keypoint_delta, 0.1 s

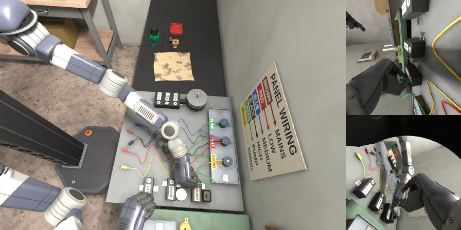R -52 579 -13, 56 78 30, -8 -31 95, 11, tips 15 28 125, 15 64 125, 6 43 74, -10 40 66, -21 39 60. L 113 695 56, 74 58 -35, 37 8 92, 0, tips 12 -39 122, 16 -59 125, 7 -44 63, -10 -43 56, -22 -42 51. Base. Camera 752, 3 89 45, 100 -3 0

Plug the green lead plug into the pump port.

R502501500499498504499501495t500500500i500501500m500500499r500500500l500500500 L502513504500504505500505504t507472486i507533482m500500501r500500500l501500500 B500500500
